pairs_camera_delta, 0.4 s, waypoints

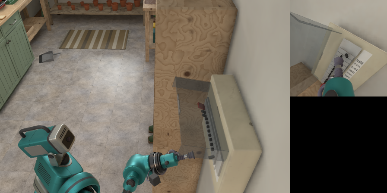R 141 170 749, 91 -29 -30, 29 95 -5, 40. Camera 2122, -1 -76 -65

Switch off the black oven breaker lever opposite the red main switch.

position x=-78 y=+10 z=+29 rotation rx=+0.0 ry=-0.1 rz=+0.1
